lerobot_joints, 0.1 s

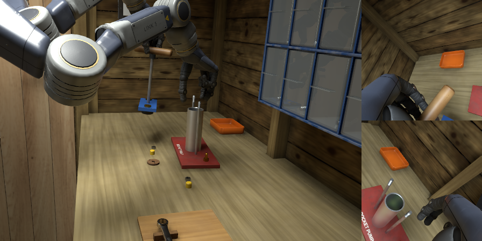R joints 7 64 -53 68 43 -74 15, 614 28 202, -3 2 -100, 86 51 -2, 61, tips 15 9 124, 24 85 126, 6 84 126, -10 40 66, -22 39 59. L joints -55 74 59 101 -83 -86 8, 509 208 310, 2 0 -100, -68 -73 -1, 18, tips 14 -25 124, 21 -63 124, 3 -54 126, -13 -54 122, -28 -57 109. Torso joints 621. Base. Camera 429 -817 377, 17 95 -27, 99 -16 5
{"right_j1.pos": 6.6, "right_j2.pos": 64.2, "right_j3.pos": -53.3, "right_j4.pos": 67.5, "right_j5.pos": 42.7, "right_j6.pos": -73.8, "right_j7.pos": 15.0, "right_grip.pos": 63, "right_thumb_x.pos": 15.3, "right_thumb_y.pos": 8.9, "right_thumb_z.pos": 124.3, "right_index_x.pos": 23.7, "right_index_y.pos": 84.7, "right_index_z.pos": 125.7, "right_middle_x.pos": 6.5, "right_middle_y.pos": 84.4, "right_middle_z.pos": 125.6, "right_ring_x.pos": -10.0, "right_ring_y.pos": 40.1, "right_ring_z.pos": 66.0, "right_little_x.pos": -21.6, "right_little_y.pos": 38.9, "right_little_z.pos": 59.4, "left_j1.pos": -55.1, "left_j2.pos": 74.2, "left_j3.pos": 58.7, "left_j4.pos": 101.5, "left_j5.pos": -83.0, "left_j6.pos": -85.5, "left_j7.pos": 7.6, "left_grip.pos": 19, "left_thumb_x.pos": 14.5, "left_thumb_y.pos": -25.2, "left_thumb_z.pos": 124.2, "left_index_x.pos": 20.6, "left_index_y.pos": -63.2, "left_index_z.pos": 124.2, "left_middle_x.pos": 3.5, "left_middle_y.pos": -54.1, "left_middle_z.pos": 126.0, "left_ring_x.pos": -12.7, "left_ring_y.pos": -54.1, "left_ring_z.pos": 121.7, "left_little_x.pos": -27.8, "left_little_y.pos": -56.6, "left_little_z.pos": 109.1, "t1.pos": 621.4, "forward.pos": 0.0, "left.pos": 0.0, "turn_left.pos": 0.0}

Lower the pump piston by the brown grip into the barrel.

{"right_j1.pos": 12.5, "right_j2.pos": 62.5, "right_j3.pos": -54.9, "right_j4.pos": 74.1, "right_j5.pos": 43.0, "right_j6.pos": -76.3, "right_j7.pos": 16.0, "right_grip.pos": 63, "right_thumb_x.pos": 15.2, "right_thumb_y.pos": 9.0, "right_thumb_z.pos": 124.3, "right_index_x.pos": 23.6, "right_index_y.pos": 84.9, "right_index_z.pos": 125.7, "right_middle_x.pos": 6.4, "right_middle_y.pos": 84.6, "right_middle_z.pos": 125.6, "right_ring_x.pos": -10.0, "right_ring_y.pos": 40.1, "right_ring_z.pos": 65.6, "right_little_x.pos": -21.4, "right_little_y.pos": 38.9, "right_little_z.pos": 59.5, "left_j1.pos": -55.6, "left_j2.pos": 76.4, "left_j3.pos": 55.7, "left_j4.pos": 97.2, "left_j5.pos": -86.2, "left_j6.pos": -87.3, "left_j7.pos": 13.0, "left_grip.pos": 4, "left_thumb_x.pos": 12.6, "left_thumb_y.pos": -36.8, "left_thumb_z.pos": 121.3, "left_index_x.pos": 20.7, "left_index_y.pos": -62.1, "left_index_z.pos": 123.9, "left_middle_x.pos": 4.6, "left_middle_y.pos": -43.0, "left_middle_z.pos": 120.0, "left_ring_x.pos": -12.7, "left_ring_y.pos": -54.4, "left_ring_z.pos": 121.7, "left_little_x.pos": -27.7, "left_little_y.pos": -56.5, "left_little_z.pos": 109.1, "t1.pos": 621.9, "forward.pos": 0.0, "left.pos": 0.0, "turn_left.pos": 0.0}
